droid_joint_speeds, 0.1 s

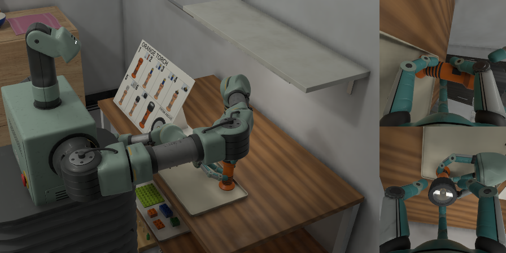R joints 94 13 -95 73 -119 106 133, 572 -42 148, 1 -1 -100, 29 96 0, 67, tips 0 -42 146, 36 21 146, -36 20 146. L joints 26 16 -33 96 -135 49 -13, 579 -32 57, 53 -79 -30, 56 6 83, 36, tips 0 25 145, 19 -8 144, -29 -15 146. Torso joints 308. Base. Camera -176 -1074 1079, 42 72 -55, 88 -48 3

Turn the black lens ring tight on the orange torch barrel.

[0.10, 0.00, -0.19, 0.04, 0.21, -0.18, -1.73, 0.52, 0.000, 0.000, 0.000, 0.000, 0.000, 0.000, 0.000, 0.000, 0.000, 0.00, 0.00, 0.00, 0.00, 0.00, 0.00, 0.00, 0.85, 0.000, 0.000, 0.000, 0.000, 0.000, 0.000, 0.000, 0.000, 0.000, 0.000, 0.000, 0.000, 0.00]
